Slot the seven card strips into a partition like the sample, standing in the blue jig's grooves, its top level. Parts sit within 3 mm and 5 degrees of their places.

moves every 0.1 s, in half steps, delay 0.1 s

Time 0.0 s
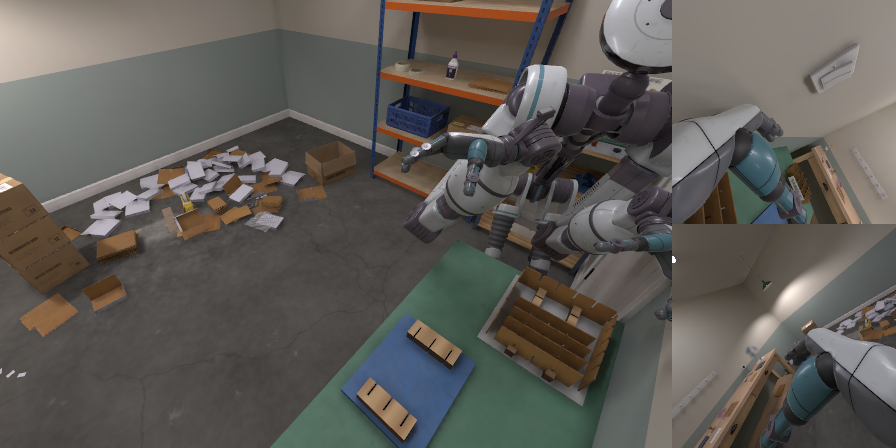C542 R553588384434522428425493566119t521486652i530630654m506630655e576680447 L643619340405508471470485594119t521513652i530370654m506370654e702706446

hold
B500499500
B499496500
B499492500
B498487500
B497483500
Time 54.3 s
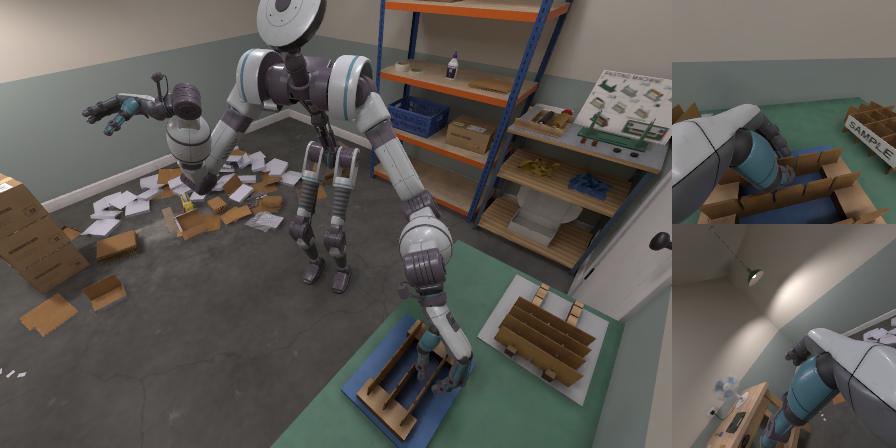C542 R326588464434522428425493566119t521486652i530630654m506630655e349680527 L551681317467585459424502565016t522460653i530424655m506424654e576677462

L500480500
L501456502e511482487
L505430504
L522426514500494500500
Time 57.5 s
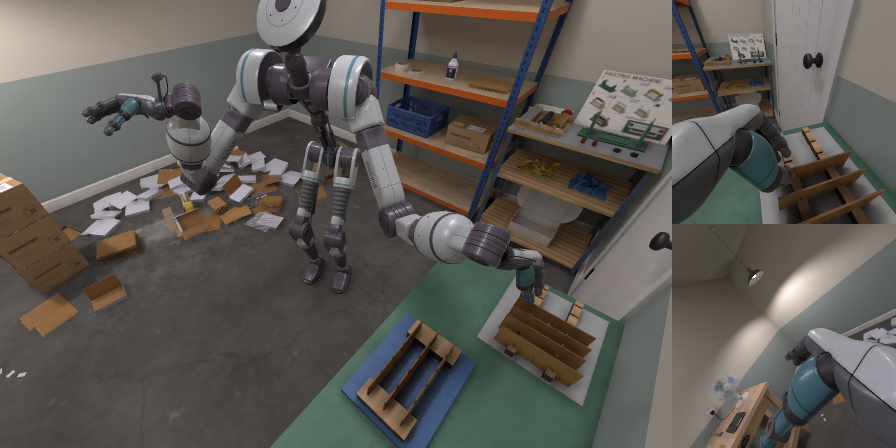C542 R326588464434522428425493566119t521486652i530630654m506630655e349680527 L627672366535587465429500429016t522460653i530424655m506424654e554685457

hold
hold
L500510500e488504501
L500520500e476508500
L498532501e460512499
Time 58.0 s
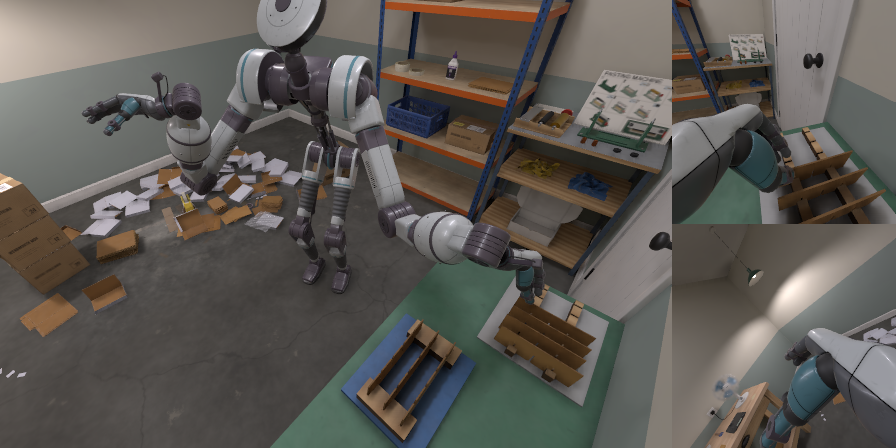C542 R326588464434522428425493566119t521486652i530630654m506630655e349680527 L627673366536587465429500429016t522460653i530424655m506424654e552686457

L498536501e453514500
L498534501e457512499
L498528501e468508501
Le484504502
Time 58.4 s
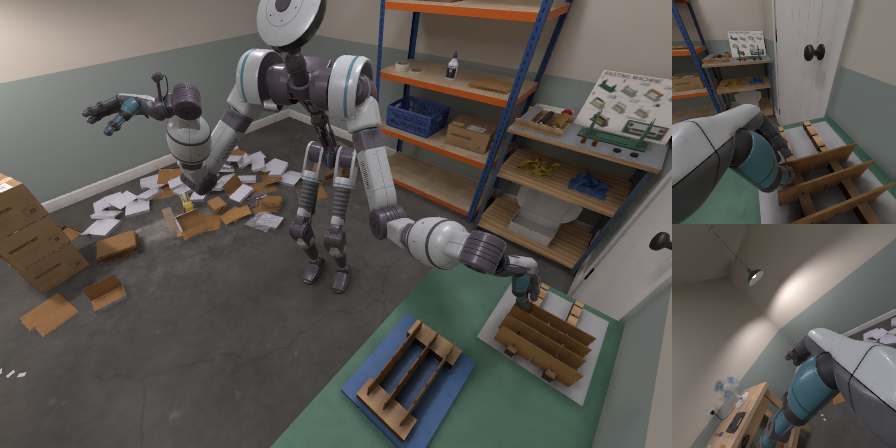C542 R326588464434522428425493566119t521486652i530630654m506630655e349680527 L627680366535587465429500429016t522460653i530424655m506424654e544688457

L500506500
hold
hold
Lt500498500i500502500
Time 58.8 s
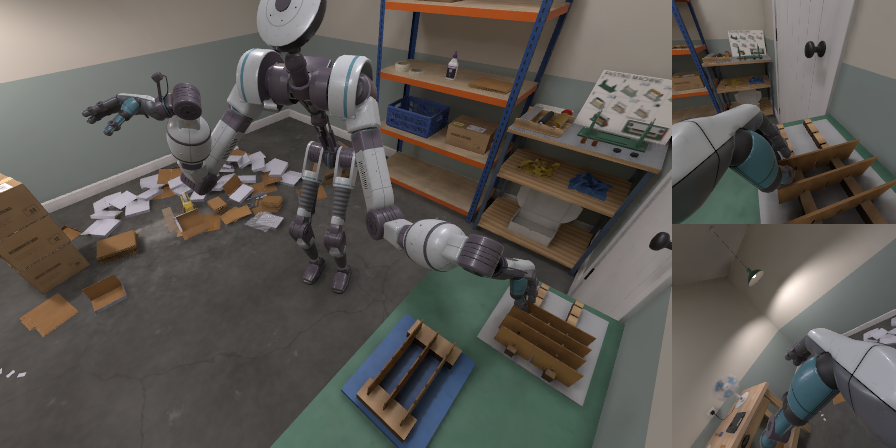C542 R326588464434522428425493566119t521486652i530630654m506630655e349680527 L627681366536587465429500429016t522460653i530424655m506424654e543688457

Lt500495500i500506500m499504501
hold
Lt499495500i500506500m500505500
Lt499495500i500506500m500506500
Lt500495500i500506500m500506500
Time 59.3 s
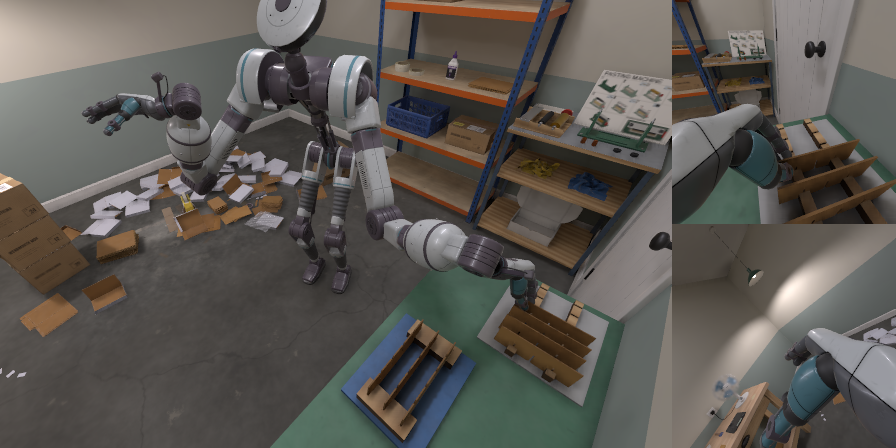C542 R326588464434522428425493566119t521486652i530630654m506630655e349680527 L627681366536587465429500429004t521455653i530431655m506428655e543688457

L500498500t500495500i500503500m500506500
L500488500t501496498i500504498m500501499e482494488
L500472500t501489496i499508497m500502498e463486473
L499444498t502483493i499512495m501504497e448472456
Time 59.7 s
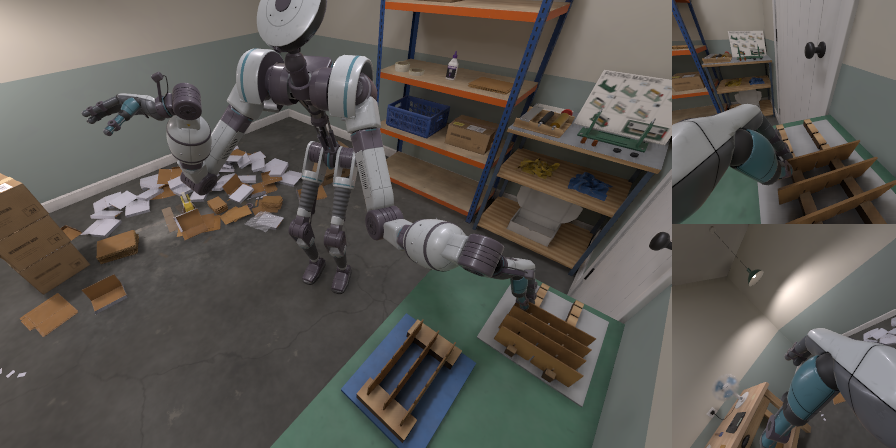C542 R327588464434522428425493566119t521486652i530630654m506630655e349680527 L627680366535587465429500429000t521453654i530433655m506432655e540687455

L497420500t502482493i499513495e445460444
L492402499t502482494m501505498e447448437
L481404494t502483494e440442437
L450430482i500513495e438456456
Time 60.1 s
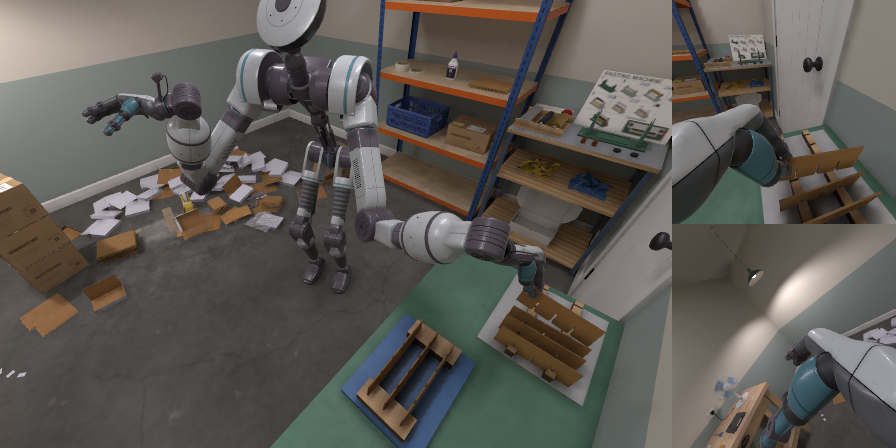C542 R326588464434522428425493566119t521486652i530630654m506630655e349680527 L626663366535587465429500429000t521451653i529434655m506432655e528677442

L414464471500498497500m500506497
L397490463
L395498460502500496500
L396500462
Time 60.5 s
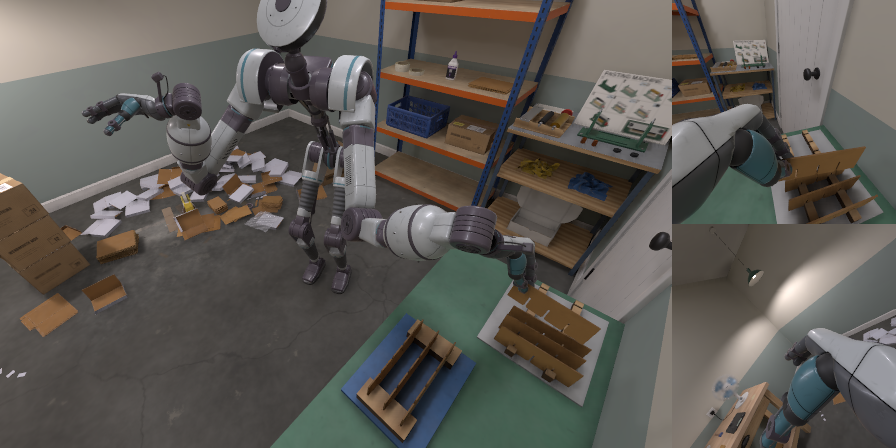C542 R326588464434522428425493566119t521486652i530630654m506630655e349680527 L609655360537586465430501429000t521451653i530434655m506432654e515673439

L395502465500500497500
L395500465500500497500
L394502463500500497500
L396500462
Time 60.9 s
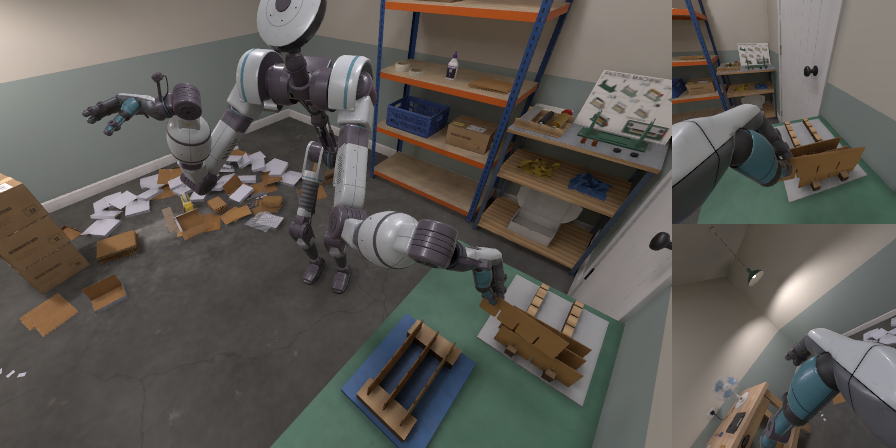C542 R326588464434522428425493566119t521486652i530630654m506630655e349680527 L587655352539585466430503429000t521451653i530434655m506432654e504671439

L396502462502500499500
L396500462502502499500
L397500463500502497500
L395502465500500497500
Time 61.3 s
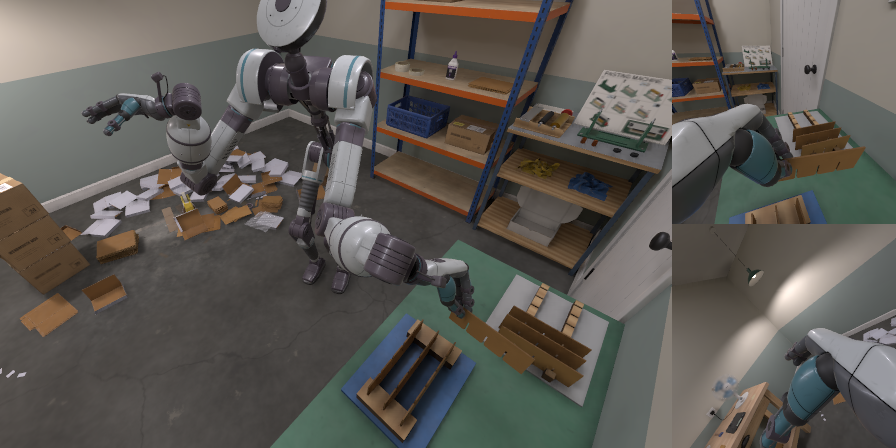C542 R326588464434522428425493566119t521486652i530630654m506630655e349680527 L565655344540585466429505429000t521451653i530434655m506432654e493667438

L395500465
L396500462499500498500
L396500462e470468490
L397500463502502499500e478466486
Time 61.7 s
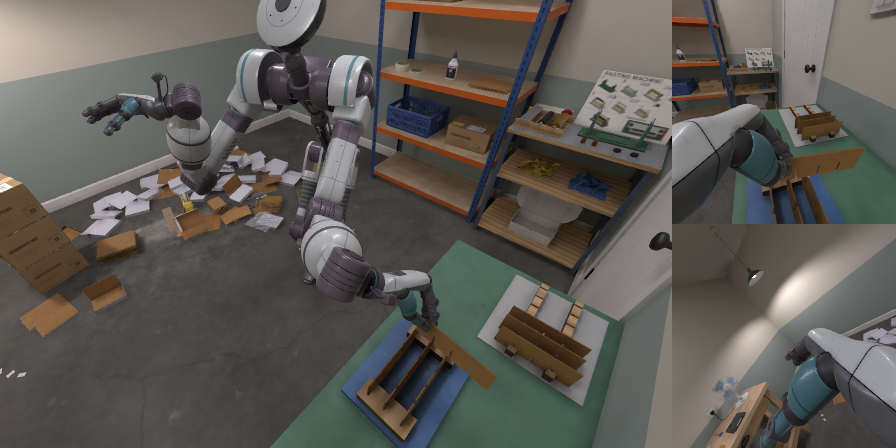C542 R326588464434522428425493566119t521486652i530630654m506630655e349680527 L543655336542584466430507429000t521451653i530434655m506432654e485661436

L398500465502502499500e483464483
L404502466e483462483
L414506471500500500500e477460485
L442512481
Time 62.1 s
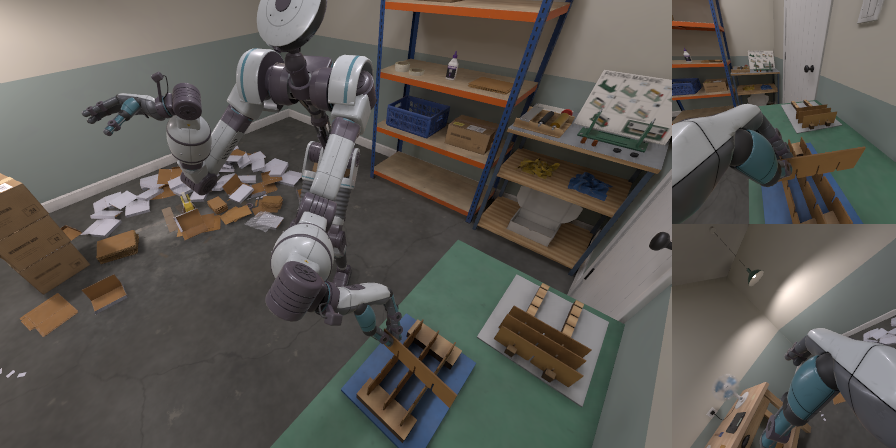C542 R326588464434522428425493566119t521486652i530630654m506630655e349680527 L522656328544583467430509429000t521451653i530434655m506432654e481652433

L469516488
L491514494
hold
hold
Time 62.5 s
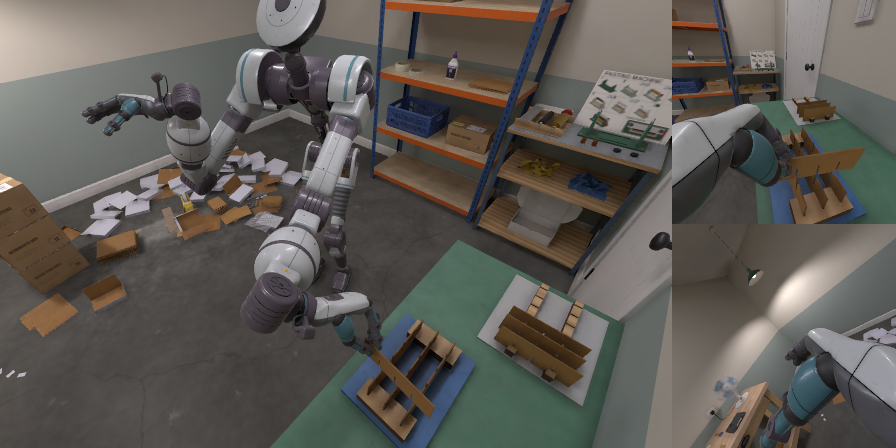C542 R326588464434522428425493566119t521486652i530630654m506630655e349680527 L516658326544583467430509429000t521451653i530434655m506432654e479651432

hold
hold
hold
L500504500498498501500
L498508501496496501500
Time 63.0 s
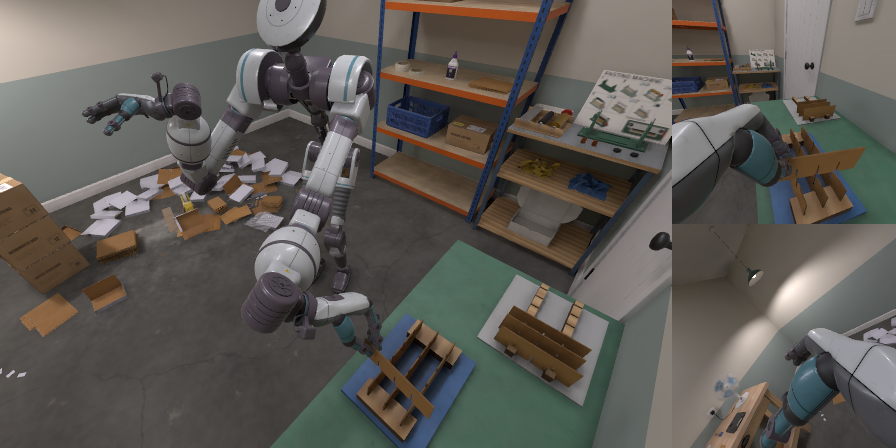C542 R326588464434522428425493566119t521486652i530630654m506630655e349680527 L516658326544584467430508429000t521451653i530434655m506432654e479651432

L498510504496490501500
L498512504493488500500e489492498
L498510501493490500500e487490499
L497512502496492501500
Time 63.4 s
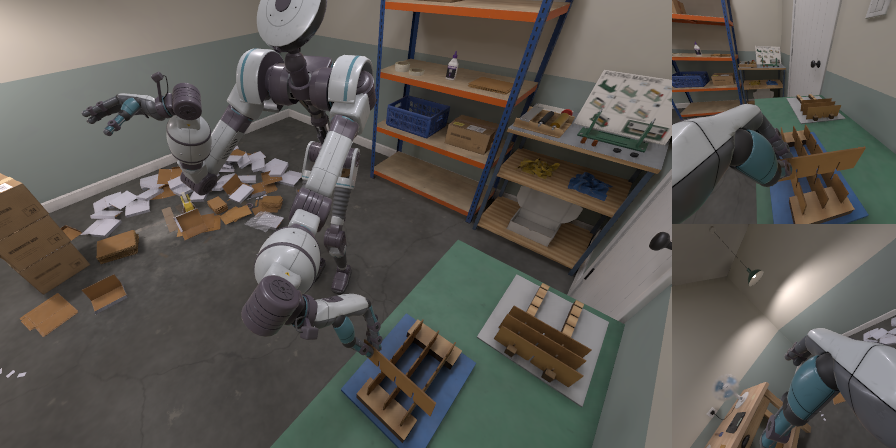C542 R326588464434522428425493566119t521486652i530630654m506630655e349680527 L516661326545582466435504424000t521451653i530434655m506432654e477650433

L498508501
L500512500
L500512500
L500514500
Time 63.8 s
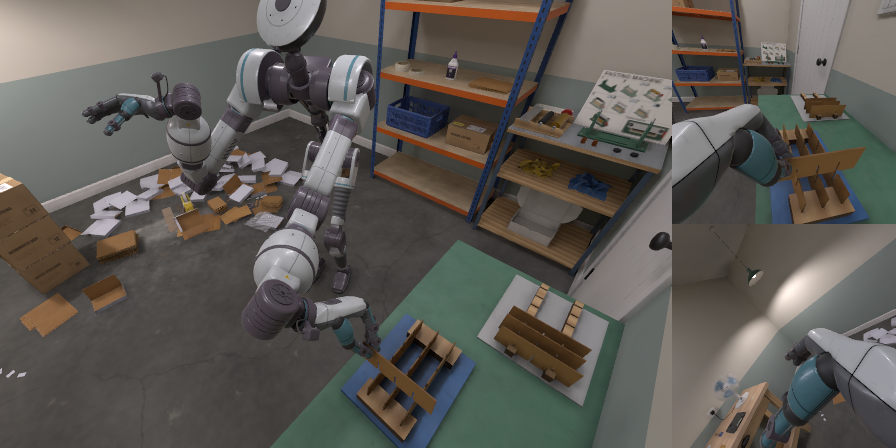C542 R326588464434522428425493566119t521486652i530630654m506630655e349680527 L516663327546582466437503422000t521451653i530434655m506432654e477650433

L500514500501500502500
L503516498e510504497
L506518495504500502500e517500493
L510522490505500504500e516496488
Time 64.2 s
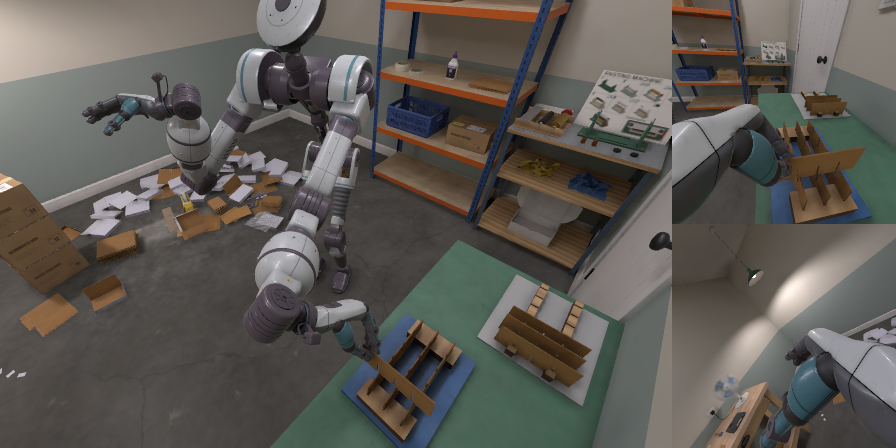C542 R326588464434522428425493566119t521486652i530630654m506630655e349680527 L516666326546583467437504422000t521451653i530434655m506432654e479650432

L510518490504500505500e512492489
L507518493504500505500
L503518498
L500522500
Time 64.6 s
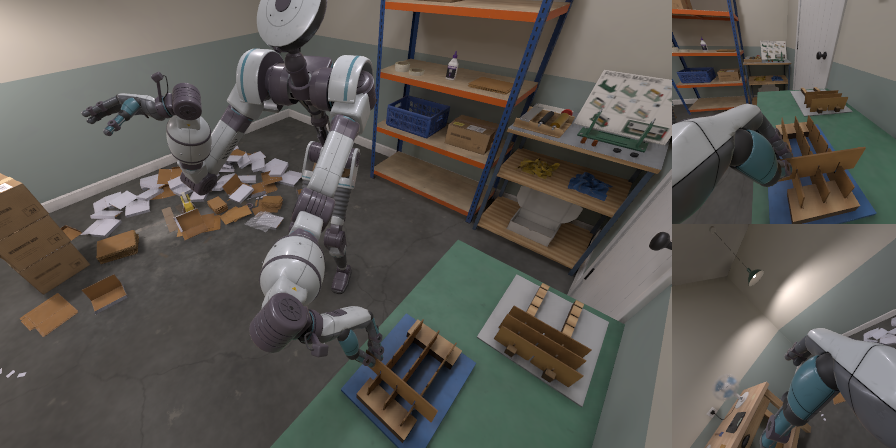C542 R326588464434522428425493566119t521486652i530630654m506630655e349680527 L518670325543585470437504422000t521451653i530434655m506432654e481649430

L500522500
L500516500
L500508500
hold
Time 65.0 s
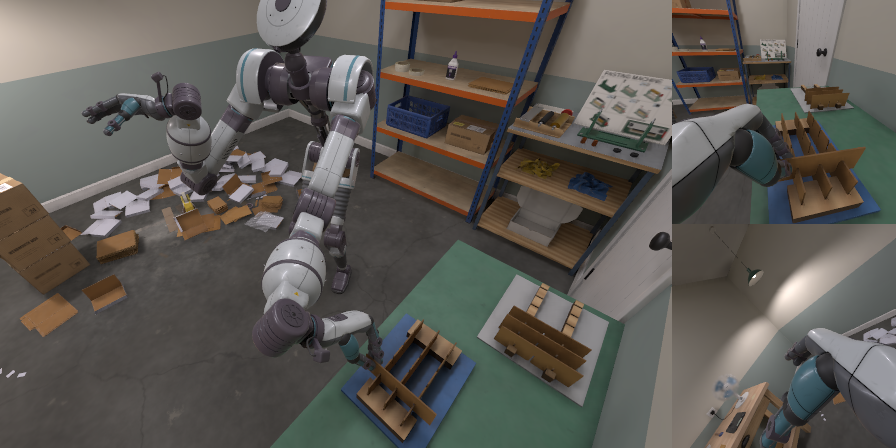C542 R326588464434522428425493566119t521486652i530630654m506630655e349680527 L518674325543585470437504422000t521451653i530434655m506432654e482650431

hold
Lt503483494i499513494
hold
L500504500
